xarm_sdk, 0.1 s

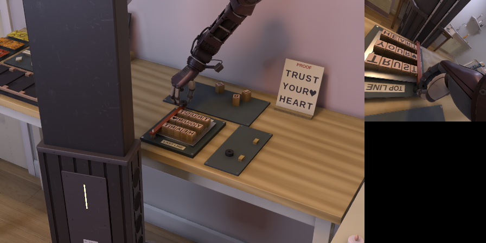R 263 -166 872, 0 0 -100, -69 73 0, 17, tips 13 24 104, 20 53 105, 5 54 105, -8 34 51, -17 33 46. Base. Camera -1359 -616 1858, 81 23 -53, 27 -96 -1
arm.set_servo_cartesian([262.9, -165.7, 872.1, 179.8, 0.1, -136.6])
arm.set_gripper_position(180)
arm.move_thumb(12.6, 23.6, 104.3)
arm.move_index(20.0, 52.5, 104.8)
arm.move_middle(5.0, 54.0, 105.3)
arm.move_ring(-8.0, 33.9, 51.2)
arm.move_little(-17.4, 33.1, 46.5)
base.move(0.0, 0.0, 0.0)

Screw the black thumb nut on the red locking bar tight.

arm.set_servo_cartesian([263.2, -165.8, 871.8, 180.1, -0.2, -140.6])
arm.set_gripper_position(27)
arm.move_thumb(14.7, 44.7, 97.3)
arm.move_index(18.6, 44.3, 102.1)
arm.move_middle(5.0, 41.0, 100.3)
arm.move_ring(-8.0, 34.0, 49.7)
arm.move_little(-17.4, 33.1, 45.5)
base.move(-0.1, 0.0, 0.0)
